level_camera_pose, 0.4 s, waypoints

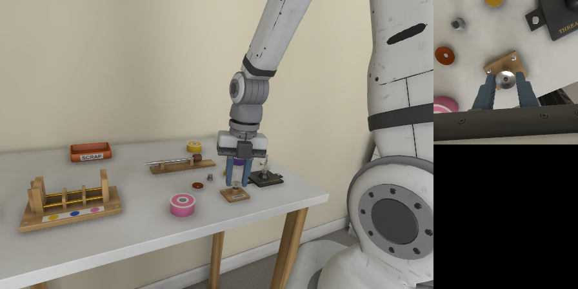R 76 281 532, 0 100 0, 100 0 8, 29. Base. Camera 324, 3 34 94, 100 -9 0
R519570383500600500600500508029 B500500500

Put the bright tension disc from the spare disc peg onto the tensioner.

R524558389500600500600500497023
